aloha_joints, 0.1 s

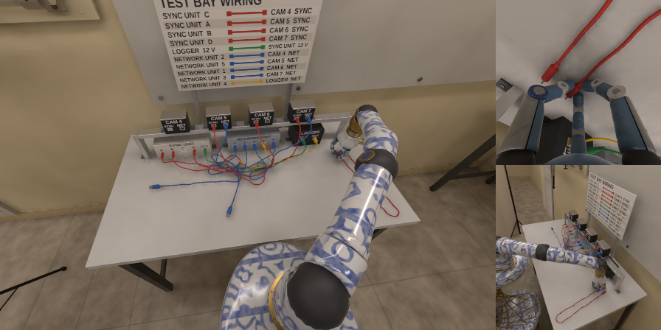R joints 48 76 42 37 -37 69 -139, 616 -380 815, 14 2 -99, -39 92 -3, 14, tips 0 -16 147, 12 7 146, -13 8 147. Torso joints 504. Base. Head -8 50. Camera 15 141 1524, 64 -9 -76, -14 -99 0
[0.845, 1.333, 0.730, 0.643, -0.648, 1.205, -2.420, 0.10, 0.000, -0.016, 0.147, 0.012, 0.007, 0.146, -0.013, 0.008, 0.147, 0.504, 0.000, 0.000, 0.000, -0.140, 0.872]

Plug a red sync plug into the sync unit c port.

[0.841, 1.347, 0.729, 0.630, -0.648, 1.202, -2.426, 0.03, 0.000, -0.009, 0.145, 0.008, 0.004, 0.143, -0.006, 0.003, 0.143, 0.503, 0.000, 0.000, 0.000, -0.140, 0.872]
